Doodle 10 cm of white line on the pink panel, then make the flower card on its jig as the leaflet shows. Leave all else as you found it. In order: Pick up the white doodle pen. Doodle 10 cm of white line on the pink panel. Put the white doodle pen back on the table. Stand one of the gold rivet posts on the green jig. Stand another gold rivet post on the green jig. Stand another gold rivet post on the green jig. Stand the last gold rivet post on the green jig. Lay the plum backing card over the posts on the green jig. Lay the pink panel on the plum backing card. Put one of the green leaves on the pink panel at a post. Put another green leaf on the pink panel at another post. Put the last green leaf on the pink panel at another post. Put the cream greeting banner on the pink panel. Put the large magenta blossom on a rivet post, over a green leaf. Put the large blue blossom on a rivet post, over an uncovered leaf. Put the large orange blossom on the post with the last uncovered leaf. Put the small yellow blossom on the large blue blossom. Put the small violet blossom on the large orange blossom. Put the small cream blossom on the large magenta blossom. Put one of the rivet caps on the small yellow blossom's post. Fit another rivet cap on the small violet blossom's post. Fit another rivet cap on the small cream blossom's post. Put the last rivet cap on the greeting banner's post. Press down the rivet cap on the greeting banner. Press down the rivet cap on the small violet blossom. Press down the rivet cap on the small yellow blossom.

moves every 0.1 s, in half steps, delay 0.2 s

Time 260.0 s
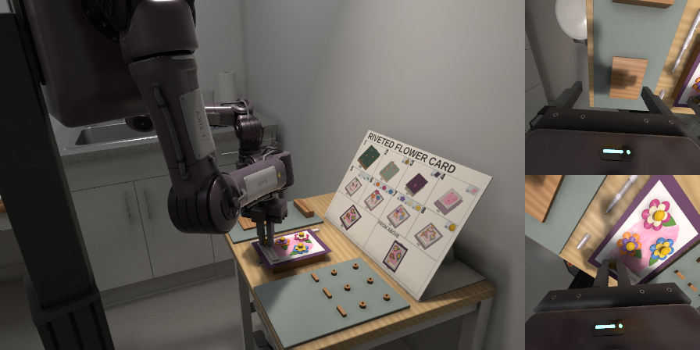C522 R496633456500600500590500457013e475561376 L487623509500600500534500406110e412550506

hold
hold
hold
R498496500
R498490500
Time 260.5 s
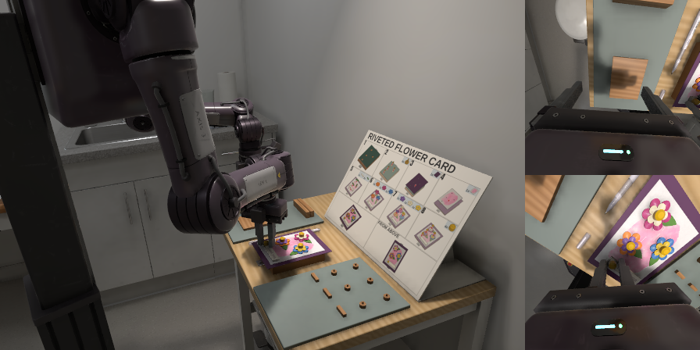C522 R496633456500600500590500457021e475561375 L487623509500600500534500406110e412550506

R498484500
R498482500
R498484500
R500490498
hold
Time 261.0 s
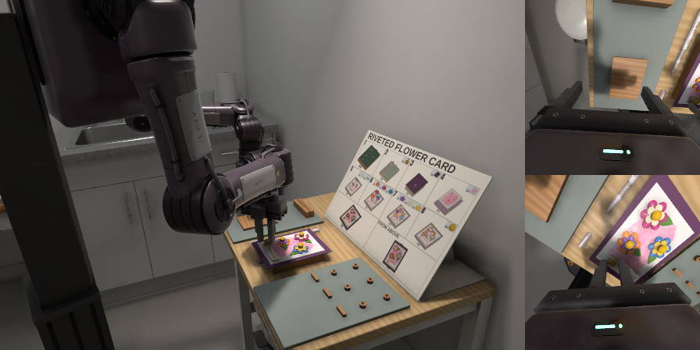C522 R496630456500600500590500457021e473562376 L487623509500600500534500406110e412550506

hold
R498500500500500500479
hold
R498498498
hold
hold
